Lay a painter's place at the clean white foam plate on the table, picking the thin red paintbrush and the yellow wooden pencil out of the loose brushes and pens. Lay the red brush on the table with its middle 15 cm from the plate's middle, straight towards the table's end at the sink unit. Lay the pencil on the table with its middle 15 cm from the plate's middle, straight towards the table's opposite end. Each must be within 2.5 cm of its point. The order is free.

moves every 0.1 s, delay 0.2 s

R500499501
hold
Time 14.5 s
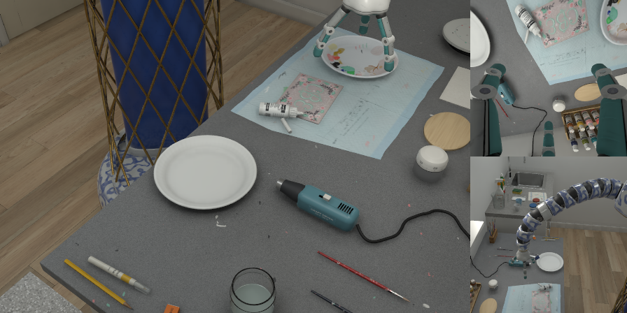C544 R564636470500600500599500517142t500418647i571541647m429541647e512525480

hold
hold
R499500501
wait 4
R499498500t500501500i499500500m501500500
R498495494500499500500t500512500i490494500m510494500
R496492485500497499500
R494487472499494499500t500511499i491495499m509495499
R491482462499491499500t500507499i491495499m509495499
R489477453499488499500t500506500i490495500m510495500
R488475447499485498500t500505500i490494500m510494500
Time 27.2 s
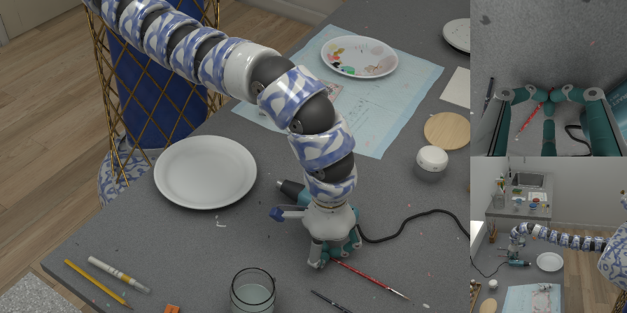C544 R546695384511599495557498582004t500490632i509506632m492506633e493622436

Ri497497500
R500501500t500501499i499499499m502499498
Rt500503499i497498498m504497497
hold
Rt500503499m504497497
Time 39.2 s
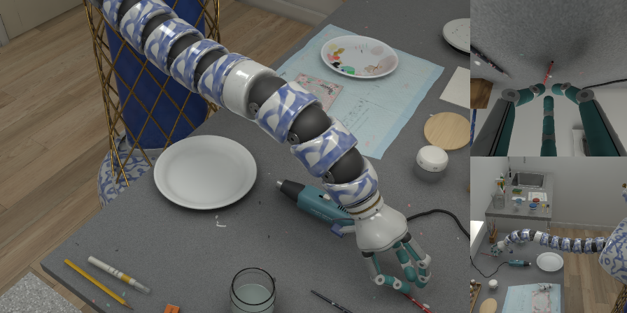C544 R577684363555572458581465547013t500485647i513507647m487507647e492632442

R501510502
R500504501
R500501501
Rt500499500
Rt500498500
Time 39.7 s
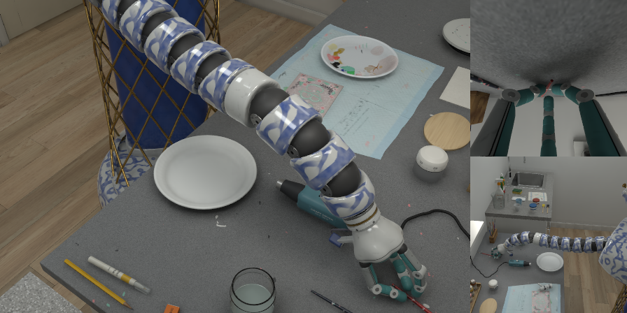C544 R577691364555572458581465547013t500486646i513507647m487507647e492633441

Rt500501500i498499500m502499500
Rt500503501i496497500m504498500
hold
Rt500504501i496497500m504497500
Rt500504500i495498500m504497500
Rt500505500i495498500m504497500
Ri496498499m504498499
Rt500511494i486491491m515492491
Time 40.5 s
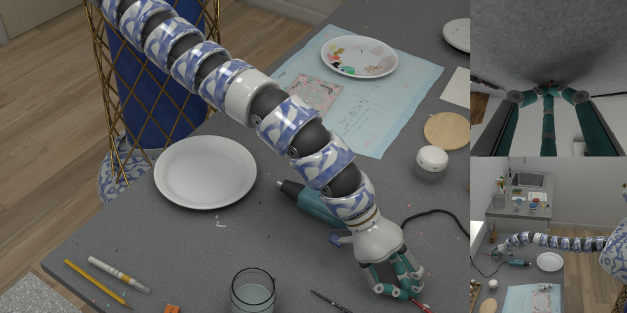C544 R577691364555572458581465547002t500491647i508504647m492505647e492633441

Rt500517490i479488484m522487484
hold
hold
Ri480488485
R500500501t500516490m521488484
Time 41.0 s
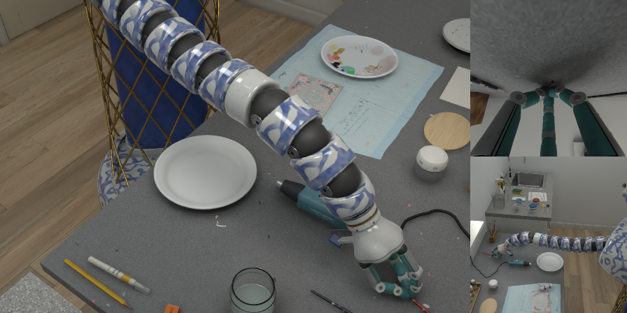C544 R577691364555572458581465547000t500495646i505503646m494504647e492633441

Rt500517490i479487484m522487484
Rt500515491i480488486m520488486
hold
hold
R495500504t500515491m520488485
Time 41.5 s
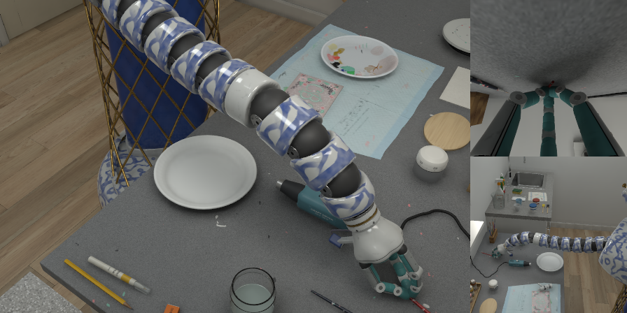C544 R577691364555572458581465547000t500494646i505504647m494504647e492633441

R488500507
R481500511t500517489i479487483m522487483
R476500513t500520487i475485479m526485479
R474499514t500522485i472483475m529483475
R472501515t500525482i469482470m532481470
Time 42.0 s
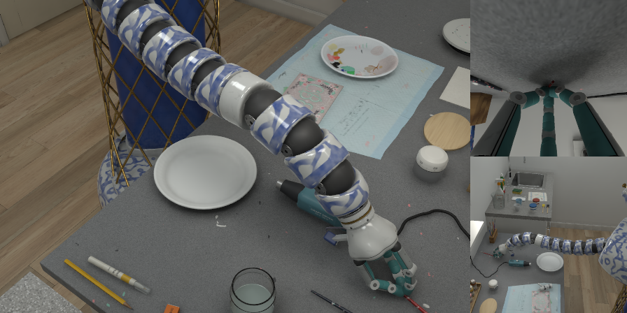C544 R574691366555573458581465546000t500495646i504503647m494504647e490639444

R473499515501500501500t500528479i467480465m535480465
R472501516501499502500t500530476i464478461m537478461
R473499515502499502500
R472500515502498503500
R473499514502498503500m537479461
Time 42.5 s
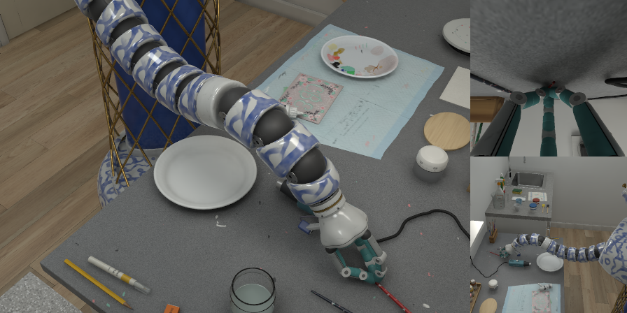C544 R563691372554573459582466546000t500495646i504504646m494503647e481652450

R473499515502498503500
R474499515502498503500
R473500516503498504500
R473498514
R473499514503498503500
